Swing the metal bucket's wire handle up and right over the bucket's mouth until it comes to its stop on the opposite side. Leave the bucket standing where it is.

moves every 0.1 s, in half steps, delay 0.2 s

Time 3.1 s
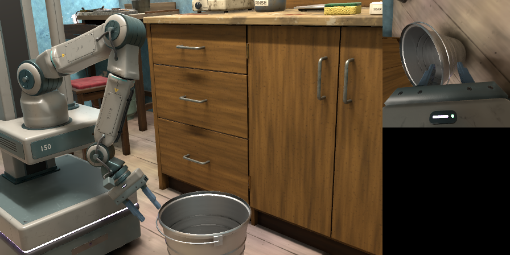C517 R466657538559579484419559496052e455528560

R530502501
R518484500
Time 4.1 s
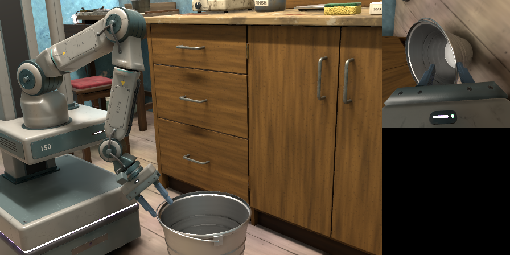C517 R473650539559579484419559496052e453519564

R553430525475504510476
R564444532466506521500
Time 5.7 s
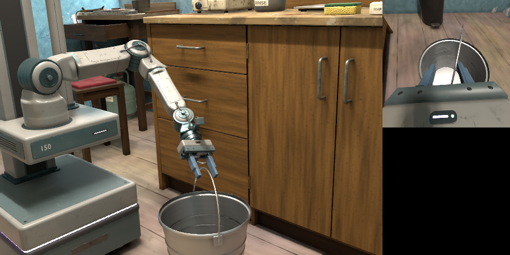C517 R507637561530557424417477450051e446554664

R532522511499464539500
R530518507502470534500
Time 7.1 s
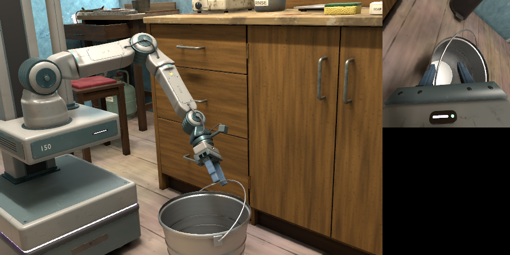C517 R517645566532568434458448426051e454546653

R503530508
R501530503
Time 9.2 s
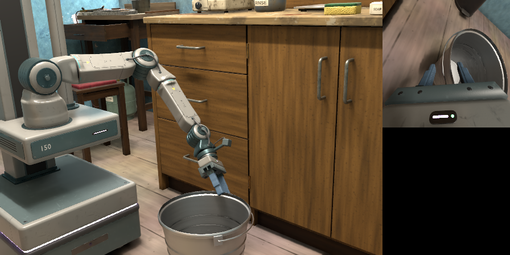C517 R521658574532567434457448426051e453560656

R493404530500500500518
R485406522
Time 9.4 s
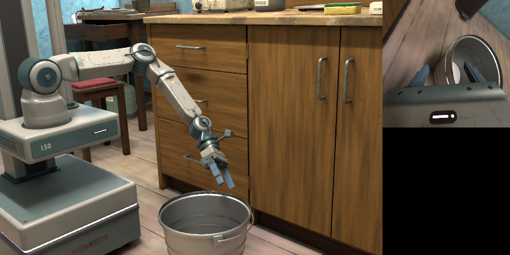C517 R523651578532568434457448426092e451554658

R482426516
R484448510
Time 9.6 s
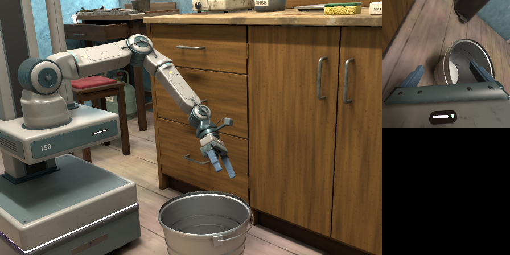C517 R522641581533568434458448426110e449546660

R491472505
hold
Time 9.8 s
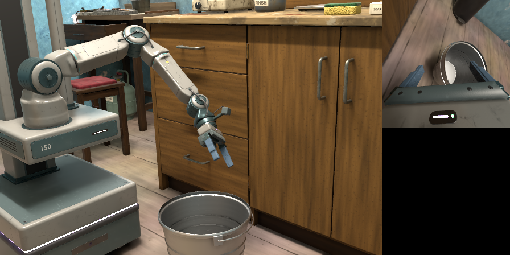C517 R520632583533568434458448426110e445536662

hold
hold
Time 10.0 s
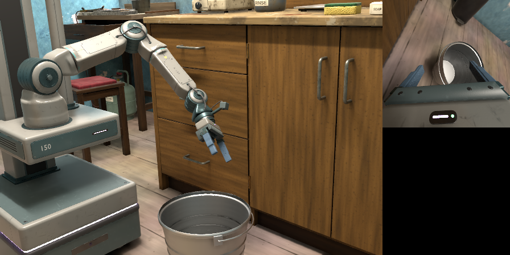C517 R520630584533568434458448426110e444535662

hold
hold
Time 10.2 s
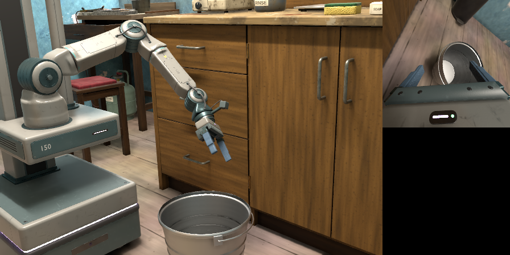C517 R520630584532568434458448426110e444535662

hold
hold
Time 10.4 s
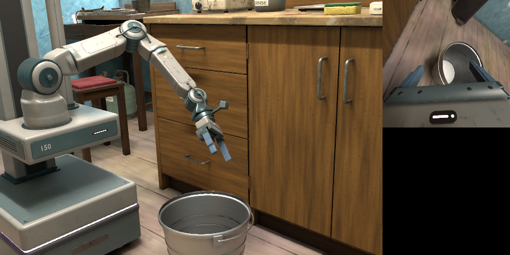C517 R520630584532568434458448426110e444535662

hold
hold
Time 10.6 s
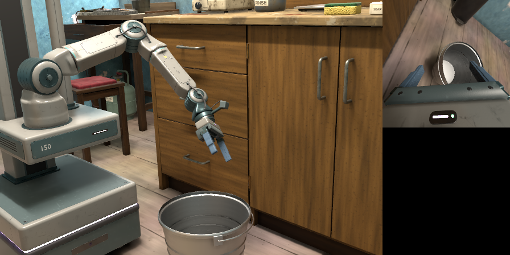C517 R520630584532568434458448426110e444535662

hold
hold
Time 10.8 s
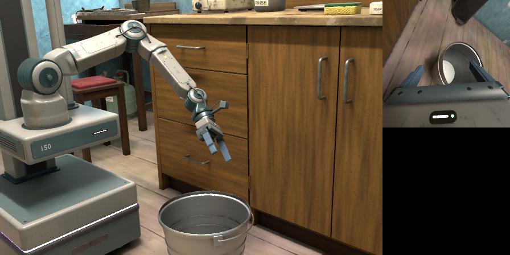C517 R520630584532568434458448426110e444535662

done
